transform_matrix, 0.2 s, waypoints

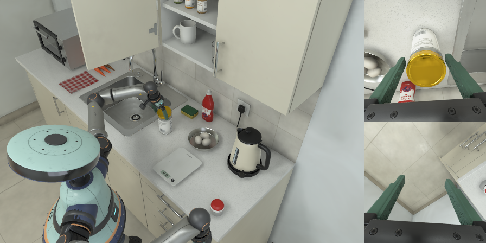R 484 -232 1152, 0 0 -100, 0 100 0, 80. L 299 616 1052, 17 21 -96, -72 70 2, 79. Camera 445 -757 2262, -2 74 -68, 100 2 -1
right matrix: -1.000 0.000 0.000 0.484 0.000 1.000 0.000 -0.232 0.000 0.000 -1.000 1.152; gripper: 0.080
left matrix: -0.676 -0.716 0.173 0.299 -0.686 0.698 0.206 0.616 -0.268 0.021 -0.963 1.052; gripper: 0.079

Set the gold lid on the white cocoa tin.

left matrix: -0.682 -0.716 0.148 0.305 -0.692 0.698 0.183 0.622 -0.235 0.022 -0.972 1.050; gripper: 0.075
